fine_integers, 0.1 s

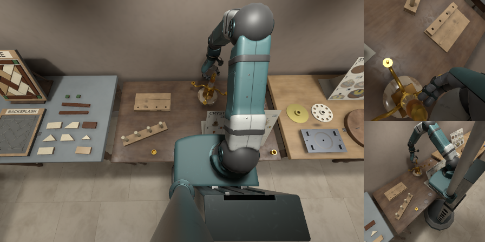R 580 -23 268, -2 -60 -80, 4 80 -60, 44, tips 15 17 124, 24 76 125, 6 77 125. Base. Head 0 69. Camera -4 173 988, 36 0 -93, 0 -100 0
58045,-2332,26796,-620,-29711,9941,4431,1524,1695,12418,2369,7600,12506,612,7651,12545,0,0,0,-4,11998

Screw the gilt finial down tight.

57913,-2411,26776,7030,-30391,10154,4435,1524,1707,12419,2372,7587,12507,565,7738,12542,14,0,0,-4,11980
